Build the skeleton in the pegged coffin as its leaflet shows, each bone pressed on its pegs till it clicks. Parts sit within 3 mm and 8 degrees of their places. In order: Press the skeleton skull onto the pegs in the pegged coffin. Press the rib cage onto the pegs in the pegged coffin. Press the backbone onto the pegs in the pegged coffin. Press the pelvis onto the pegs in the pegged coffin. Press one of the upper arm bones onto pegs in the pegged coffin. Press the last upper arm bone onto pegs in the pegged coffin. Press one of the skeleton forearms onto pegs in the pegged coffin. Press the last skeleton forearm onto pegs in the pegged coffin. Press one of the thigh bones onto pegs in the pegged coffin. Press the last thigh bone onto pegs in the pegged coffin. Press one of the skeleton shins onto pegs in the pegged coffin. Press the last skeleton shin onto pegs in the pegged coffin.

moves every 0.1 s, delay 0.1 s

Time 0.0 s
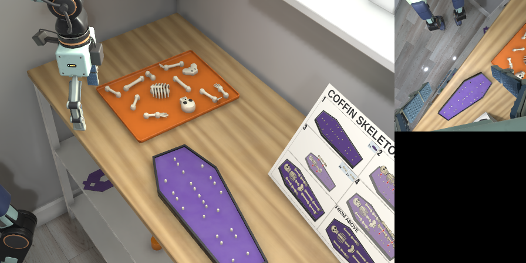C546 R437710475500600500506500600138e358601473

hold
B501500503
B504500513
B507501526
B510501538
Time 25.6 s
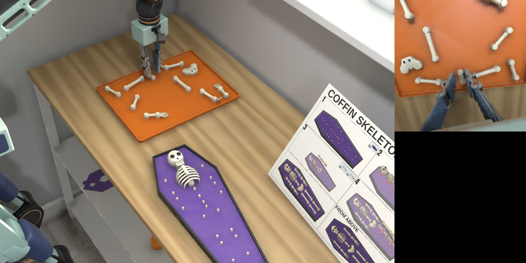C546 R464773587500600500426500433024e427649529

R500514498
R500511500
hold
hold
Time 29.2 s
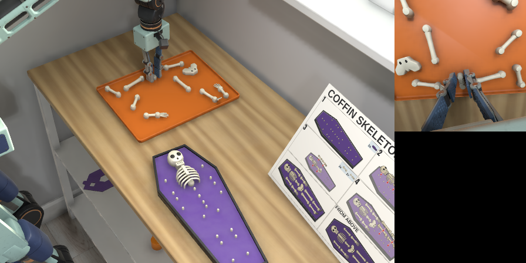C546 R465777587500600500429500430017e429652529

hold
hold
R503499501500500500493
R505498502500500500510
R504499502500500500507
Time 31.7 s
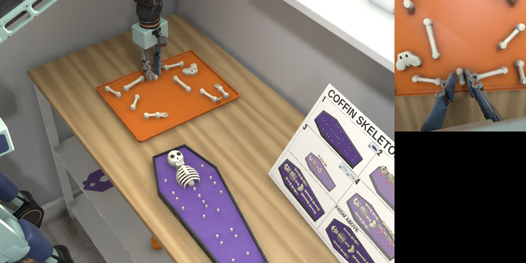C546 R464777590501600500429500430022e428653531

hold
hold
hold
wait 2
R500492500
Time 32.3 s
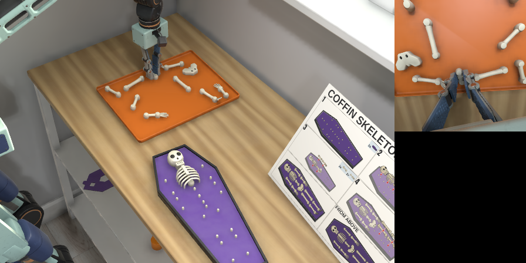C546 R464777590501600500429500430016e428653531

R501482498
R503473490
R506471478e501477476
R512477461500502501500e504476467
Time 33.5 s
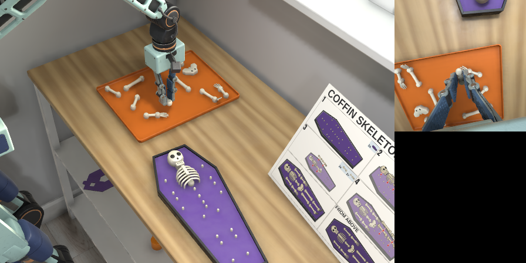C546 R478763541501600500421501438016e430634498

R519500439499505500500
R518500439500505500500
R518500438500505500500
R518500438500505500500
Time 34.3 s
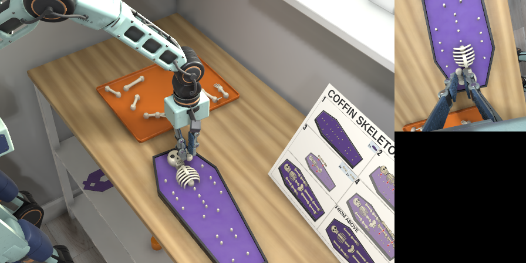C546 R495763484500600500413500452016e431636466

R513510455499502499500
R508515472499502499500
R503517488
R502512496
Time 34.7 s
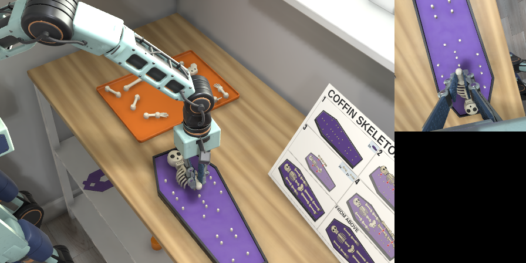C546 R499767469500600500411500454016e433641460

hold
hold
hold
R499501500
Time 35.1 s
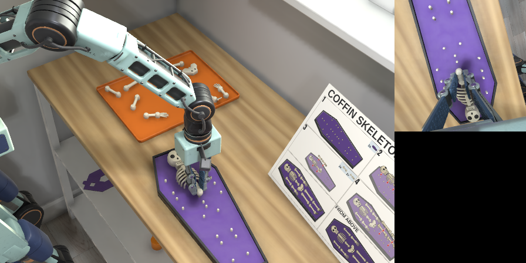C546 R500770468501600500411501455016e434643460

R499503500
R499505500
R500506500
R500506500
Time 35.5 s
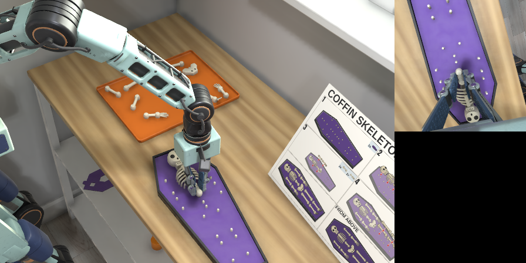C546 R499771468501600500411501455016e434643460

R500507500
R499508500
R499509500
R499511501
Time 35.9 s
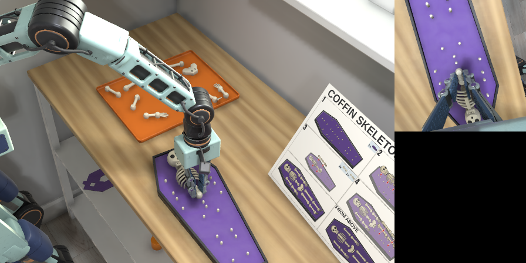C546 R499773468501600500411501455016e435644460

R499513501
hold
hold
hold
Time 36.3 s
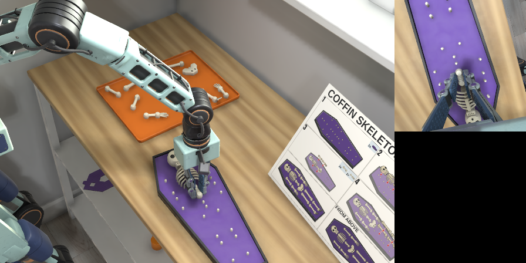C546 R499774468502600499411501455016e436645461

R499505500
R499501500501499501510
R499500500501499501508
hold
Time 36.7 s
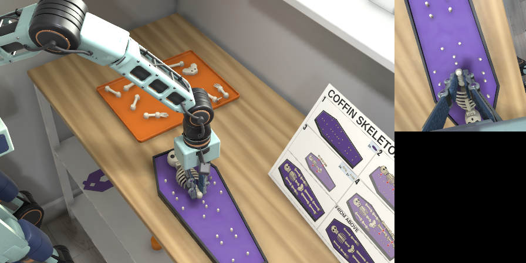C546 R499774468501600499411501454016e435645460

hold
R500500500
R500499500
R500498500
R500493500
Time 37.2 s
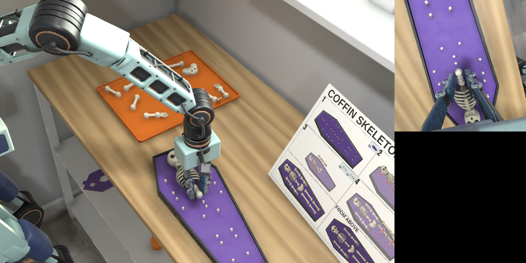C546 R499774468500600500411500454024e435645460

R500489500
R500487500
R500488500500500500496
R500492501
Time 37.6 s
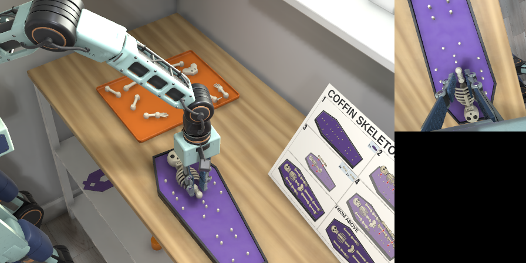C546 R499770468501600500411501454024e434642460

hold
hold
R500500500500500500480
R500500500
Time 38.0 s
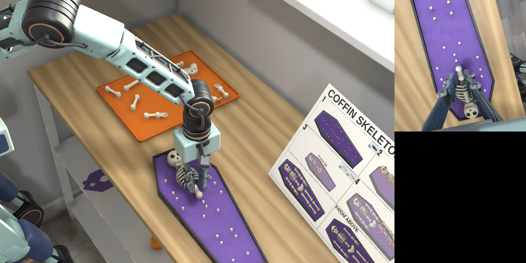C546 R499768468501600500411501454020e433641460

hold
hold
R500501500
R500505500
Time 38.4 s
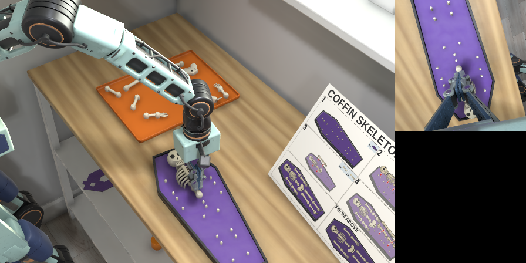C546 R499768468501600500411501454000e433641460

R500509500
R500510500
R500509500
R499509500
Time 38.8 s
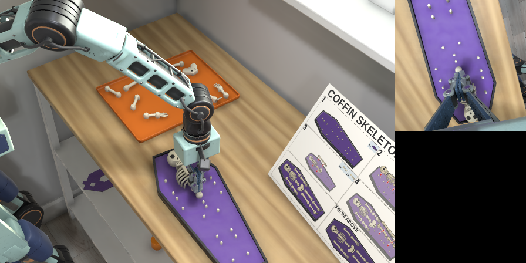C546 R499771468501600500411501454000e434643460

R499512500
R499513500
R499511500
R499506500
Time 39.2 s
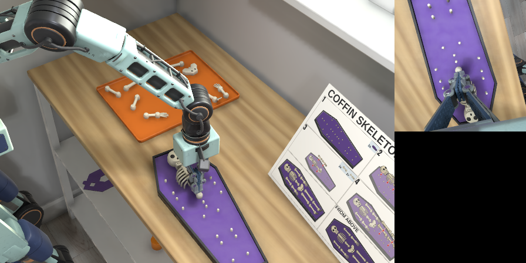C546 R499771468501600500411501454000e434643460

R500500500
R500496500
R500494500
R500495500
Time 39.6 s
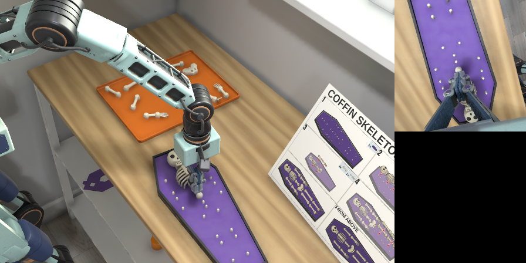C546 R499771468501600500411501454000e434643460

hold
hold
R500491502500500500540
R500483506500500500540
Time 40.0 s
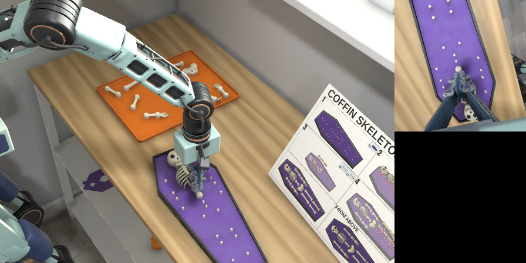C546 R499770468501600500411501454000e433642460

R499484523500499500540
R499491542500498501540
R499497557500496501540
R498500564500495500531
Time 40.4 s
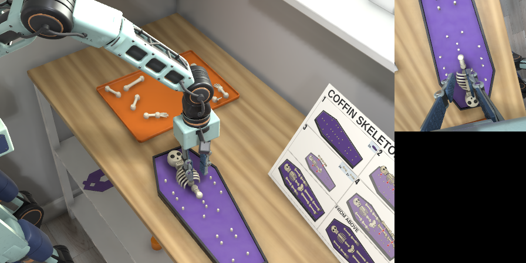C546 R499764478501600500412501453036e432638465

R497500567500495500500
R498500569500495500500
R499500568501495500500
R499501567501494500500
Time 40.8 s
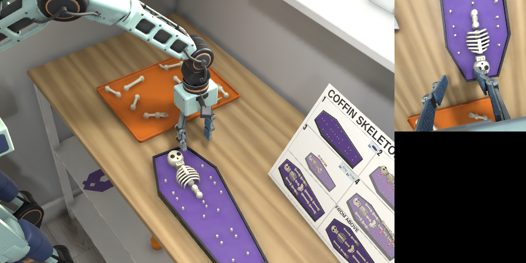C546 R498763510500600500416500445067e436640484

R498500567501494500500
R498500568500495499500
R498500567500495499500
R498501567501494500500
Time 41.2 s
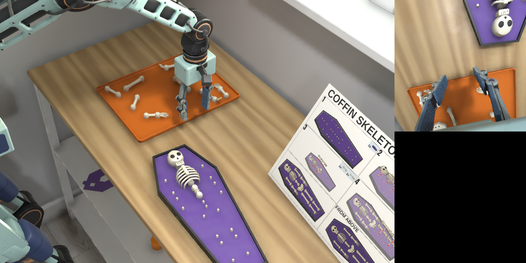C546 R498763536500600500420500440067e437644496

R499501567501494500500
R499500567501495499500
R498500568501495499500
R498502566500495499500
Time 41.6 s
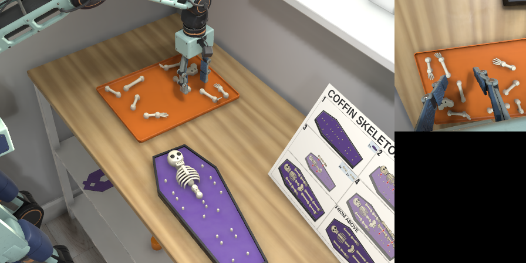C546 R497763565500600501426501433067e438654513

R499508559500496499500
R499514551501497499500
R500519530
R501520514
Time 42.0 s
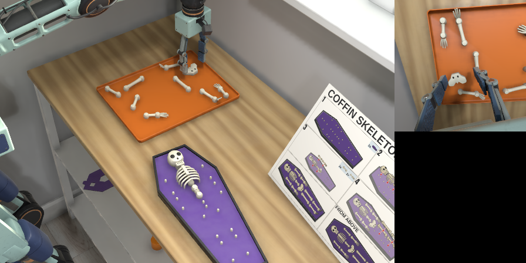C546 R496766591500600501430501429067e435673532

R502512504
hold
R501500499
hold
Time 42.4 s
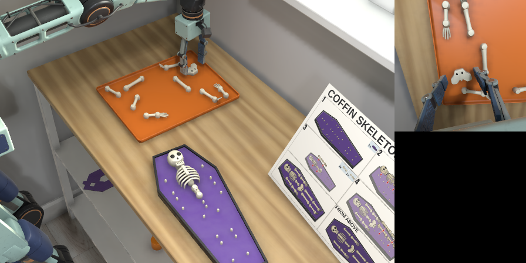C546 R496772595501600501430501428067e433681535

R501502500
R501507501
R500512501500499500500
R500511500
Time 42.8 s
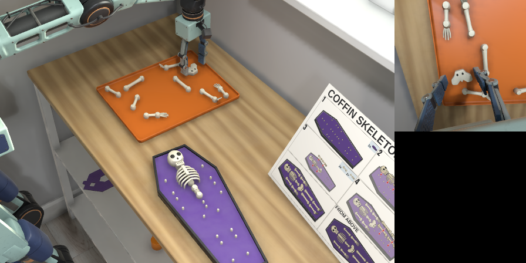C546 R496774594501600501430502428067e433683535

R501507500
hold
hold
hold
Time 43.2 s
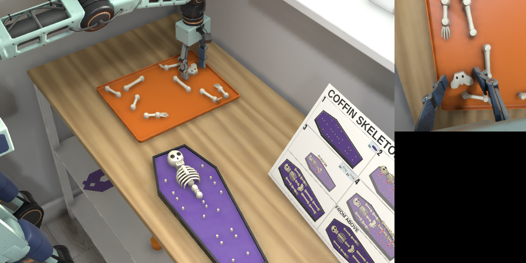C546 R496777594501600501431502428067e433685536

R500499500500500500472
R500500500
hold
hold
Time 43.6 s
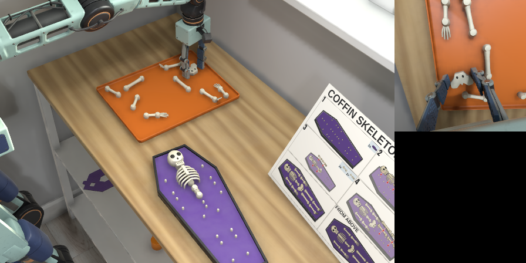C546 R496776594501600501431502428053e433684536

hold
hold
hold
hold
R500491500
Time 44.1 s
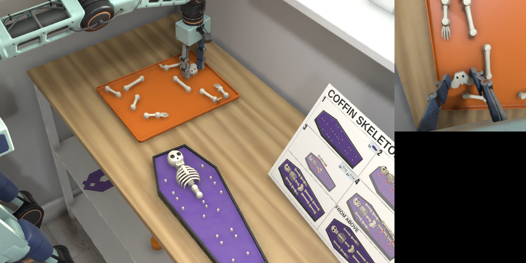C546 R496776594501600501431502428052e433685536

R500481498
R501472486500501500500
R502470470
R503478452500502500500
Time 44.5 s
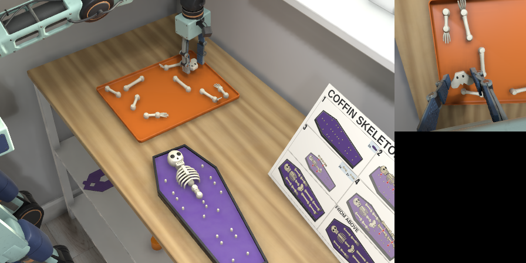C546 R497766588502600501430502428052e435670529

R504489439500504501500e509455455
R504496432500505501500e509464452
R504499433500505501500
R504500434499504501500
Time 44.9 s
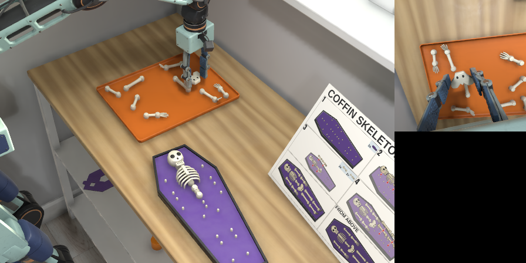C546 R499763561502600502426503433052e438652510

R504500432499505501500
R505500431499505501500
R504500433500505501500
R504500432500505500500
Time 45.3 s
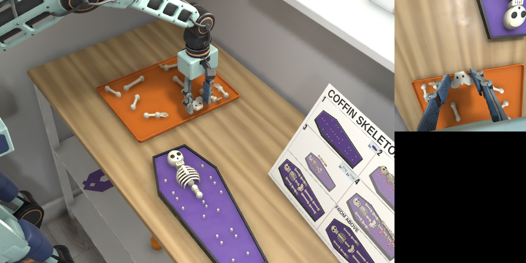C546 R500763535502600501422502438052e438646497

R505499432499505500500
R505499433499505501500
R505500432499505501500
R504501433500505500500
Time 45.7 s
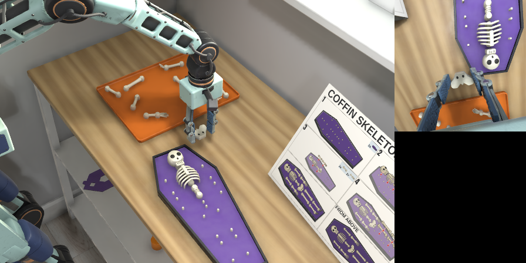C546 R502763502501600501417501445052e436641477

R504500433500505500500
R504500433499504500500
R505501433499504500500
R504504439500504500500
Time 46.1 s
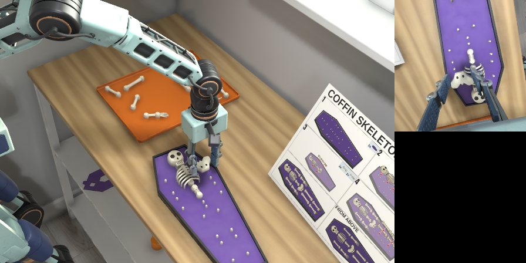C546 R504763476501600501414501450052e434641466

R504507447500503500500
R503513466
R501518484499501500500
R501512495
